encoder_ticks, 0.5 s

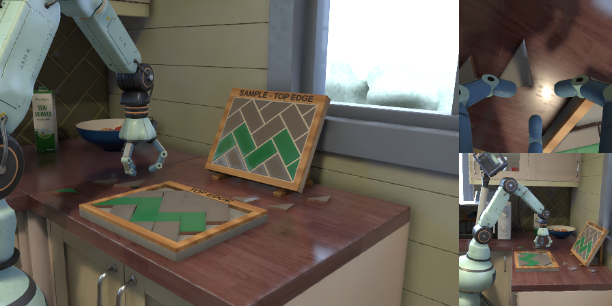R joints -19 14 110 -5 47 116, 401 143 47, 0 -1 -100, -7 -100 1, 50, tips 0 -33 134, 29 16 134, -29 16 134. Torso joints 232. Base. Camera -263 -803 359, 71 66 -22, 68 -73 1
1826,2202,3304,1992,2582,3373,50,0,-33,134,29,16,134,-29,16,134,232,0,0,2048

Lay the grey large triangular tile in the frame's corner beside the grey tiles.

1792,2240,3291,1992,2564,3471,50,0,-33,134,29,16,134,-28,16,134,232,0,0,2048
